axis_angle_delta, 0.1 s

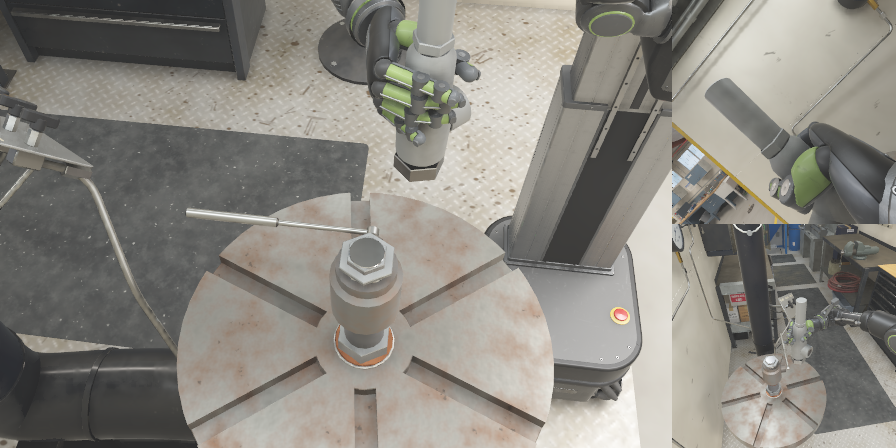R 424 -378 402, 41 91 0, 91 -41 0, 23, tips 15 26 111, 24 73 114, 6 57 113, -11 64 110, -28 91 94. Camera 911 -417 868, -56 -9 -83, -14 99 -2

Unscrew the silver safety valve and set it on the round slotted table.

position: -3.4 1.5 -3.5; rotation: -0.41 0.22 -0.88 2.2; gripper: 0.7; thumb: 0.6 3.1 -1.1; index: -0.1 -1.4 -0.2; middle: -0.1 -0.1 0.0; ring: 0.0 -0.3 -0.1; little: 0.0 0.1 -0.1
